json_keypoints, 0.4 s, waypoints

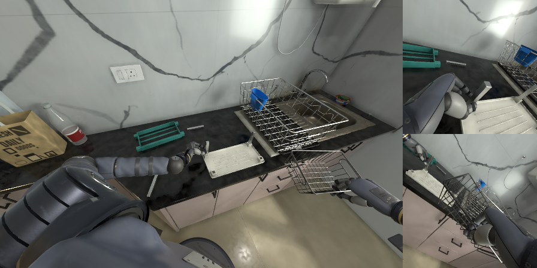R 512 -276 361, 25 14 -96, 67 69 28, 0, tips 14 51 122, 21 47 124, 4 52 126, -12 47 120, -27 52 109. L 515 248 261, 62 -57 -54, -66 -75 3, 3, tips 15 -33 124, 16 -58 126, 7 -45 63, -10 -43 56, -22 -41 51. Base. Head 30 46. Camera 120 41 845, 60 35 -72, 51 -86 0
{"right": {"points": [481.5, -292.7, 476.2, 505.1, -282.7, 358.5, 518.5, -269.0, 364.1], "thumb": [13.6, 50.9, 122.3], "index": [21.2, 47.4, 124.4], "middle": [3.9, 52.5, 125.6], "ring": [-12.3, 46.6, 120.0], "little": [-27.4, 52.0, 108.6]}, "left": {"points": [440.4, 316.2, 325.8, 507.6, 239.5, 261.6, 522.9, 256.9, 261.0], "thumb": [15.1, -33.2, 123.9], "index": [15.7, -58.0, 125.9], "middle": [6.6, -44.8, 63.2], "ring": [-10.2, -43.4, 56.2], "little": [-21.9, -41.1, 51.5]}, "base": [0.0, 0.0, 0.000], "head": [0.532, 0.800]}

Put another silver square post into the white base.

{"right": {"points": [481.0, -292.9, 476.8, 505.0, -282.6, 359.2, 518.4, -268.9, 364.8], "thumb": [16.5, 61.5, 117.8], "index": [20.8, 43.0, 123.3], "middle": [4.3, 48.0, 123.1], "ring": [-11.9, 45.3, 119.9], "little": [-27.3, 51.4, 108.6]}, "left": {"points": [440.1, 317.8, 314.3, 507.6, 241.1, 250.5, 520.8, 256.1, 249.6], "thumb": [15.8, -39.7, 122.6], "index": [16.8, -50.3, 123.6], "middle": [6.6, -44.9, 63.4], "ring": [-10.5, -42.6, 55.8], "little": [-21.4, -41.1, 51.7]}, "base": [-0.2, 0.0, 0.000], "head": [0.529, 0.799]}
